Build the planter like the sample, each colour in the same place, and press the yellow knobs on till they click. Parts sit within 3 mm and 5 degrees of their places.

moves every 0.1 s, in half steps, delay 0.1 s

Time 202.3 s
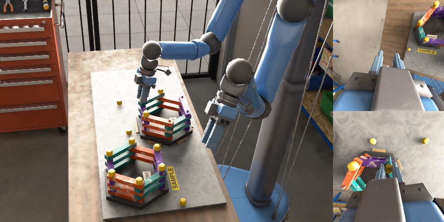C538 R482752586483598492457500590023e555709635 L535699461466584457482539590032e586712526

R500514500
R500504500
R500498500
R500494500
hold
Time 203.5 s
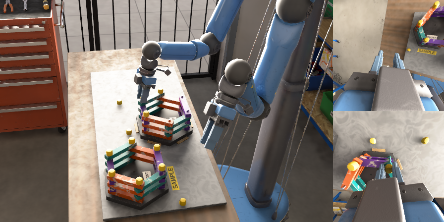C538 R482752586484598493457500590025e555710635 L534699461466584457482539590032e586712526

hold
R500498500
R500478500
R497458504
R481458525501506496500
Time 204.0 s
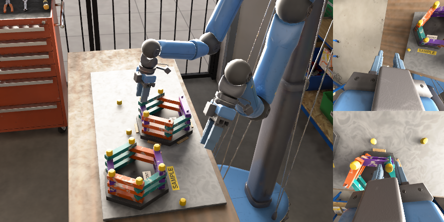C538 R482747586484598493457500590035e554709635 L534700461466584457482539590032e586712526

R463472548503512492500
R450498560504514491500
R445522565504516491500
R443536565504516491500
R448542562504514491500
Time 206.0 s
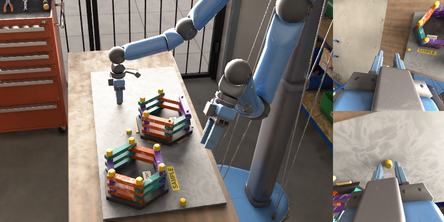C538 R456777617500600500482500598035e528694639 L534700461466584457482539590032e586712526

R500520500
R500510500
hold
hold
R502500500500500500465
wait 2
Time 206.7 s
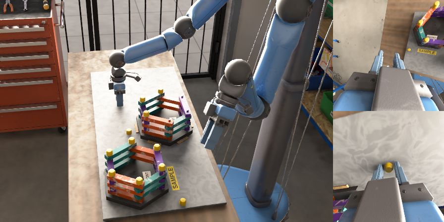C538 R456780617500600500482500598035e527693639 L534700461466584457482539590032e586712526

hold
hold
hold
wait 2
R500472500
R503442496
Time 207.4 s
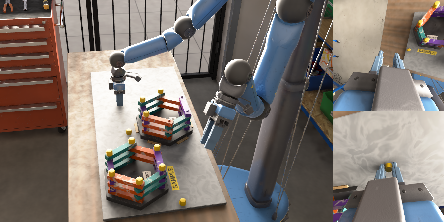C538 R456778616500600500482500598023e528694639 L534700461466584457482539590032e586712526

R514420490
R530410483
R545412474500500500500
R557422466
R567434457
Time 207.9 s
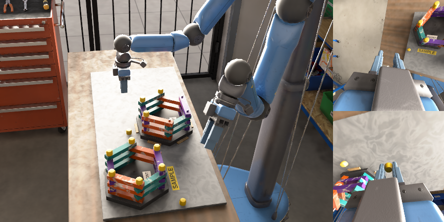C538 R465755611499600500482500598023e540703639 L534700461466584457482539590032e586712526

R574446452
R580458450
R583466448
R585474446498500502500
R587482445495500505500
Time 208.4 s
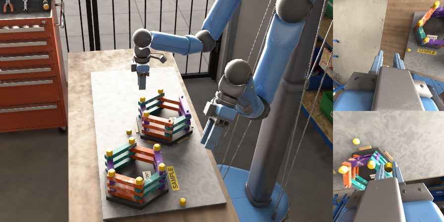C538 R486744597498600500482500598023e553709637 L534700461466584457482539590032e586712526

R589488445495500505500
R587492445493500505500
R587498445493500503500
R587502445
R588508443498500498500
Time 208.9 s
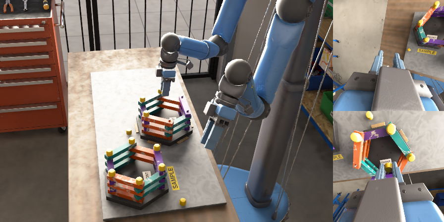C538 R511742582494600495482504598023e567714637 L534700461466584457482539590032e586712526

R585512444499500496500
R574514452501500494500
R560516462503500494500
R540518473505500495500
R523518484507500495500
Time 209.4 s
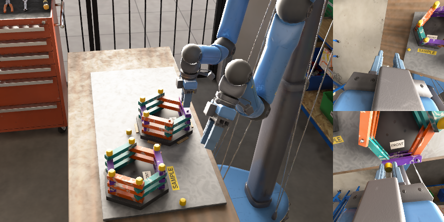C538 R529747570498600498482502598023e572714634 L534700461466584457482539590032e586712526

R509512494
hold
R500500502
hold
hold
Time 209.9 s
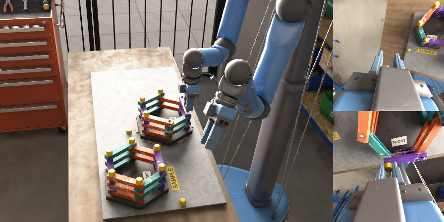C538 R531748569499600499483500598023e572714634 L534700461466584457482539590032e586712526

hold
R500504502500500498500
R502508502
R502510502
R500510500500498500500
R500510500
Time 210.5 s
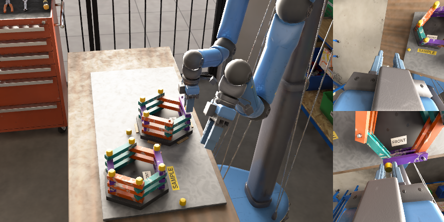C538 R531750569500600500482500598023e572714634 L534700461466584457482539590032e586712526

R500508500
hold
R500502500
hold
hold
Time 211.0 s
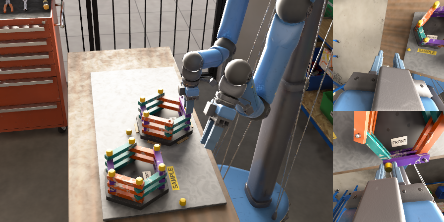C538 R531752569500600500482500598023e572714634 L534700461466584457482539590032e586712526

R500506500
R500516500
R502520500
R502526500
R500528500
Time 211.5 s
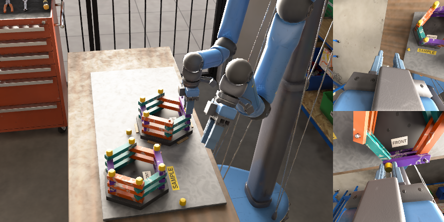C538 R531753569499600499482501598024e572714635 L534699461466584457482539590032e586712526

R500522500
R500510500
R500500500
R500494500
R500490500
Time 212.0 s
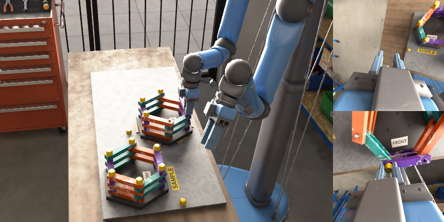C538 R531753569500600500482500598023e572714635 L534700461466584457482539590032e586712525

hold
hold
hold
R502496500
R502500500500500500512
hold
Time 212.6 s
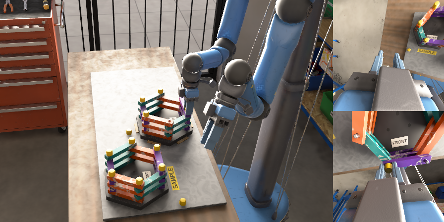C538 R531753569500600500482500598023e572714635 L534699461466584457482539590032e586712525

hold
hold
hold
hold
R500498500 L500504502
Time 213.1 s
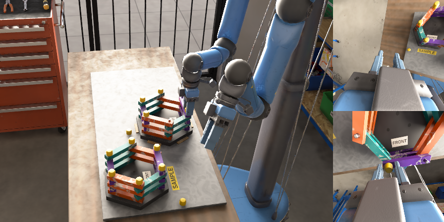C538 R531753569500600500482500598035e572714635 L534700461466584457482539590032e586712526

R500476500498500502500 L495528505505500495500
R499452506493500505500 L490554510510500490500
R492446533488500510500 L487580514515500486500
R484450566483500513500 L485598518517498485503
R478460587485500514500 L484604521519498485500
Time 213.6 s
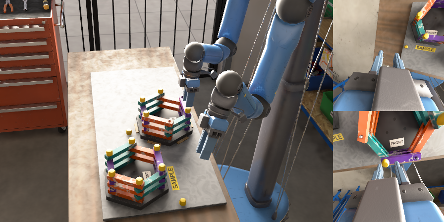C538 R529742576493599491481508598035e575716641 L531717463475591467485530594032e587713530

R476472597492502513500 L486602524519498485500
R475478601496502511500 L484602521519498485500
R475482601498500510500 L484602519519496485500
R473484603501500508500 L485604518521496486500
R473484603503502509500 L485602518521496486500
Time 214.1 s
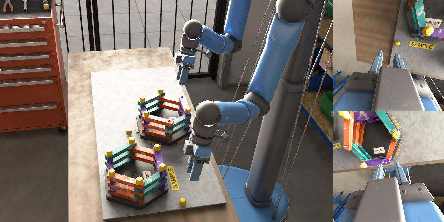C538 R522735604483597485481512597035e585718656 L526746469489598484485514598035e586714532

R473486603506502509500 L485598518521496487500
R475486605508502510500 L485592518518494489500
R474486607508502510500 L489574514514496490500
R472488607509502508500 L494552511509498494500
R472490607511502508500 L497524506
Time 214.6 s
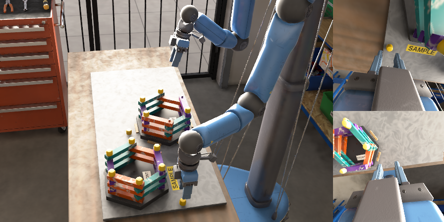C538 R514731632475596491482505598035e593718659 L523769473500600500482500598035e581712528

R472490607513502508500
R474490607513502506500
R472490609513502504500
R472490609514502503500 L500500500
R472492607514502503500
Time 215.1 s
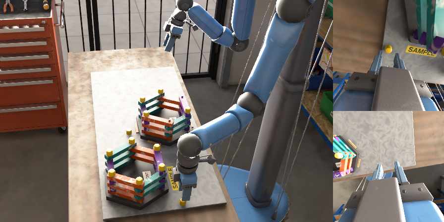C538 R507728662470595501483493598035e590718657 L523770473500600500482500598035e581712528

R472494607512502502500
R472496607512502500500
R472498607511502496500
R475500603509502496500
R481506582507502495500
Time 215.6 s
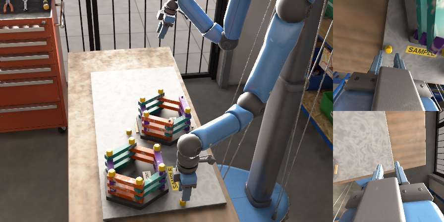C538 R500727690471595510484485598035e577718661 L523770473500600500482500598035e581712528

R486510556503502492500
R493508529
hold
hold
hold
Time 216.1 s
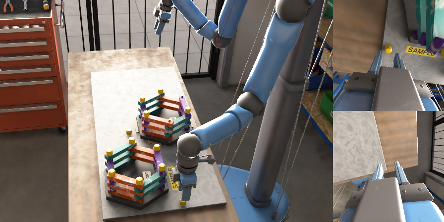C538 R498729698474596512484484597035e573717664 L523770473500600500482500598035e581712528

hold
hold
R498500502
R498500502 L500498498
hold
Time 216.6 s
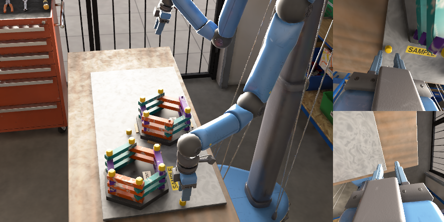C538 R497729698474596512484484597035e573717664 L523770473500600500482500598035e581712528

hold
hold
L498516500
L498532500
L498536500
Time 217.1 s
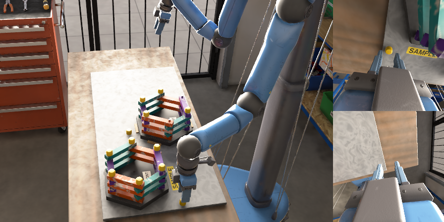C538 R498729698474596512484484597035e573717664 L523773473500600500482500598035e581711528

L500534500
L500530500500498500500
L500522500
L500510500
hold
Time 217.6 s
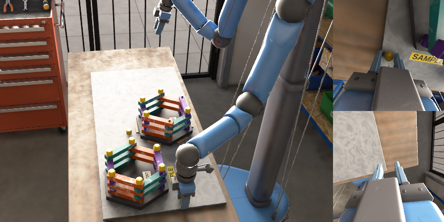C538 R497729698474596512484484597035e573717664 L522780473500600500481500598035e580711527

hold
L502500500500500500465
hold
L500498500
hold
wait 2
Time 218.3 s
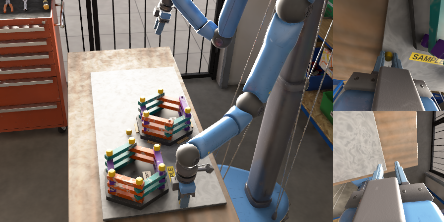C538 R497729698474596512484484597035e573717664 L523780473500600500481500598023e580711527

L500500500
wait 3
L498478510
L498456522
L494448546
L491448570
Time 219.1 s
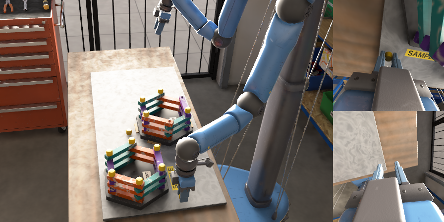C538 R497729698474596512484484597035e573717664 L522772478500600500481500598023e582713531

L489450583
L488454587
L488460587
L488462587
L488464589
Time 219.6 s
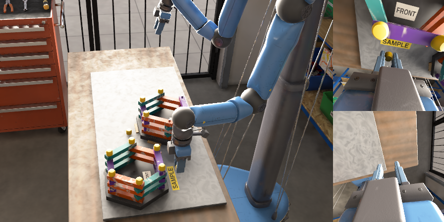C538 R497729698474596512484484597035e573717664 L518760502500600499481501598023e587715541

L488466589
L487466591
L487466591
L487470591501500504500
L487472591501500508500
